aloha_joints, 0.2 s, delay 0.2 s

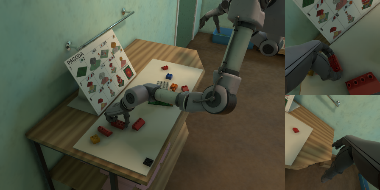R joints -6 6 135 0 -91 0, 401 -303 993, 1 -10 -100, 100 1 1, 96, tips 15 -12 123, 26 105 124, 5 106 125, -16 106 122, -40 102 103. L joints -13 32 91 22 -42 16, 407 486 789, 0 0 -100, -98 -18 0, 64, tips 15 -8 124, 24 -87 125, 5 -87 125, -11 -40 66, -27 -38 59. Torso joints 534. Base. Camera -239 1089 1583, 52 -62 -59, -77 -64 0
[-0.231, 0.563, 1.586, 0.388, -0.725, 0.284, 0.66, 0.015, -0.008, 0.124, 0.024, -0.087, 0.125, 0.005, -0.087, 0.125, -0.011, -0.040, 0.066, -0.027, -0.038, 0.059, -0.105, 0.101, 2.351, 0.002, -1.593, 0.002, 1.00, 0.015, -0.012, 0.123, 0.026, 0.105, 0.124, 0.005, 0.106, 0.125, -0.016, 0.106, 0.122, -0.040, 0.102, 0.103, 0.534, 0.000, 0.000, 0.000]

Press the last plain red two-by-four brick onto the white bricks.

[-0.229, 0.560, 1.582, 0.386, -0.722, 0.283, 0.46, 0.017, -0.036, 0.120, 0.023, -0.073, 0.125, 0.005, -0.074, 0.123, -0.011, -0.040, 0.063, -0.027, -0.038, 0.057, -0.104, 0.102, 2.351, 0.002, -1.593, 0.003, 1.00, 0.015, -0.012, 0.123, 0.026, 0.105, 0.124, 0.005, 0.106, 0.125, -0.016, 0.106, 0.122, -0.040, 0.102, 0.103, 0.534, 0.000, 0.000, 0.000]
